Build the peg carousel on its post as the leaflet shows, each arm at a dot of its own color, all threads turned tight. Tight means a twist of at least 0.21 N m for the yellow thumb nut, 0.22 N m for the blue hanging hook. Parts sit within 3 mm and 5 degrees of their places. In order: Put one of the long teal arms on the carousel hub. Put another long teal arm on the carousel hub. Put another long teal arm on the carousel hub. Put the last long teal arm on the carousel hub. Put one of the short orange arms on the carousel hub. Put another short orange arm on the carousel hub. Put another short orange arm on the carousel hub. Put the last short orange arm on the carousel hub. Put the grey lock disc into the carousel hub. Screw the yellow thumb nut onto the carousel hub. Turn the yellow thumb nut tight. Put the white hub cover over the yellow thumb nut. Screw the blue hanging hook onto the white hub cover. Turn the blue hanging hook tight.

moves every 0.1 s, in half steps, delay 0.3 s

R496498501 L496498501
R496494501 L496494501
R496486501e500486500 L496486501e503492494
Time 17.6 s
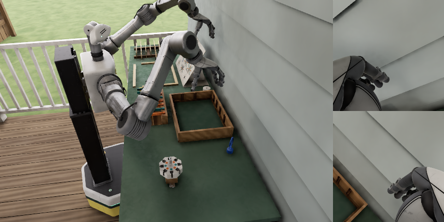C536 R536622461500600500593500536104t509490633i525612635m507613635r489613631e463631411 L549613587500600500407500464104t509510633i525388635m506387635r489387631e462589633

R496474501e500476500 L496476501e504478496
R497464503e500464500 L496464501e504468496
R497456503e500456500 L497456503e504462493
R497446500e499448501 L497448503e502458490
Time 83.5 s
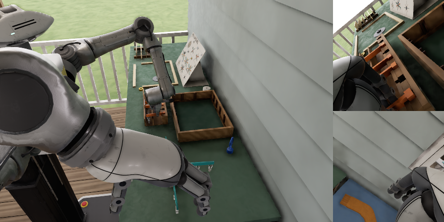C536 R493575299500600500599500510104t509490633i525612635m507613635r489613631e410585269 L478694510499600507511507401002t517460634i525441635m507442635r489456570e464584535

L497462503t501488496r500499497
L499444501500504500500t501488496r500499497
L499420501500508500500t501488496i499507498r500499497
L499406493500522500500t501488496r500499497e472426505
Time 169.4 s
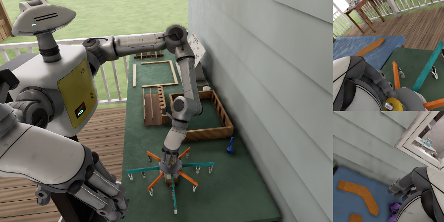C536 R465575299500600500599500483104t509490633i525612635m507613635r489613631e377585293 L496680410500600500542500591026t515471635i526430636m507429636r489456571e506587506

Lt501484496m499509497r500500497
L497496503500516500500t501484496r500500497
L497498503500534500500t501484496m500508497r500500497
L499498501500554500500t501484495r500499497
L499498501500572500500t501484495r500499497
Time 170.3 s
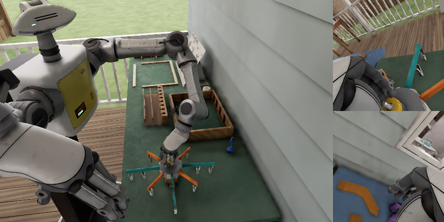C536 R465575299500600500599500483104t509490633i525612635m507613635r489613631e377585293 L497680410500600500574500567023t515469634i526430635m506429635r489455563e506594501

L497498503501604499500t501484496i498508498
L497498503501602499500t501484495
L497498503501602499500t501484495
L497498503501604499500t501484495e466478414
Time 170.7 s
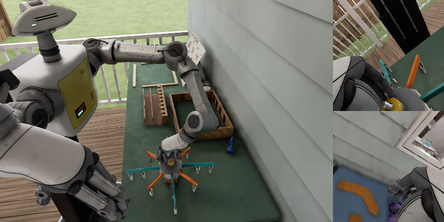C536 R465575299500600500599500483104t509490633i525612635m507613635r489613631e377585293 L497681410500600499599500488023t515469634i526431635m506429635r489454560e503597477

L497498503503604497500t501483495
L497498503502604496500t500483495
L497498503500602497500t500484495
L497498503501602499500t500484495
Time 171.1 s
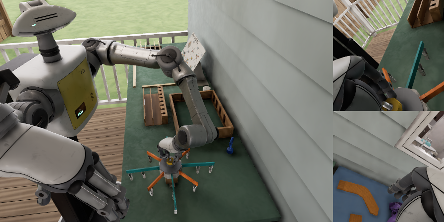C536 R465575299500600500599500483104t509490633i525612635m507613635r489613631e377584293 L497681410499600499569500428023t515469634i525431635m506429635r489454560e499595464

L497498503501604499500t500484495
L498498504500604497500t500484495
L498498504500604497500t500484495e485444492
L497498503500604500500t500484495
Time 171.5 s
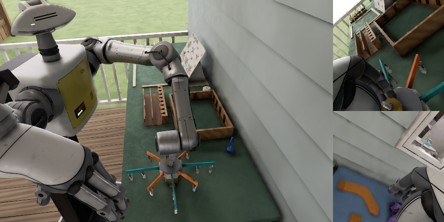C536 R465575299500600500599500483104t509490633i525612635m507613635r489613631e377584293 L497681410499600500499499400023t515469634i525431635m506429635r489454560e494586455

L497498503500604500500t500483495
L498498504499604499500t500484496
L498498504499602499500t500484496
L498498504500602500500t500484495
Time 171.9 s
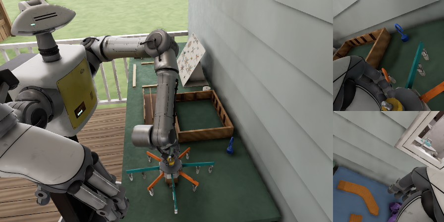C536 R465575299500600500599500483104t509490633i525612635m507613635r489613631e377584293 L496681410499600500421500438023t515469634i525431635m506429635r489454560e491571456

L498498504500600500500t500483495e507462543
L498498504499594501500t499483495
L498498504499582501500t499483495
L497498506497568500500t499484495
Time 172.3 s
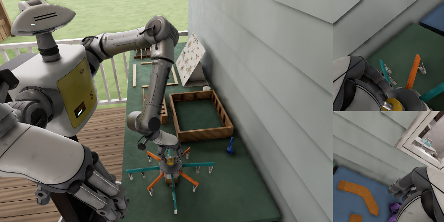C536 R465575299500600500599500483104t509490633i525612635m507613635r489613631e377584293 L497681410500600501401500511023t515469634i525431635m506429635r489454560e492562464

L497498506497552500500t499483495
L498498504500536500500t499484495e500488514
L498498504500520500500t499484495
Lt499484495
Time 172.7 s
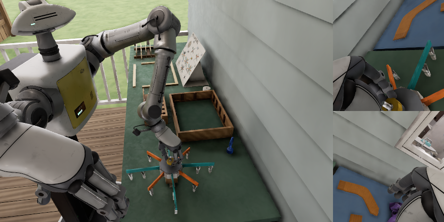C536 R465575299500600500599500483104t509490633i525612635m507613635r489613631e377584293 L497681410500600500420500560023t515469634i525431635m506429635r489454560e494559472

Lt499484496
Lt499484496
Lt499487497i499506499m500506498
Lt500495499i500502500m500502500
